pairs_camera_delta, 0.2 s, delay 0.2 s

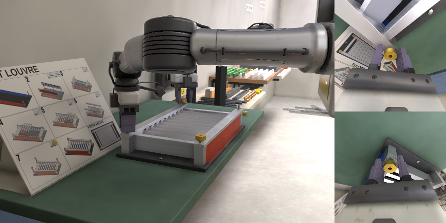R 64 -47 1440, -1 97 23, 95 -5 29, 33. L -114 40 1041, -2 97 23, 25 23 -94, 34. Base. Camera 365, 2 -97 -23

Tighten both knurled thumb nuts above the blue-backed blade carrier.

R: position x=-1 y=+0 z=-1 rotation rx=+0.8 ry=-49.3 rz=-11.3 | L: position x=+0 y=+0 z=+0 rotation rx=+0.8 ry=-49.2 rz=-11.4 | base forward=+0 left=+0 turn_left=+0.0
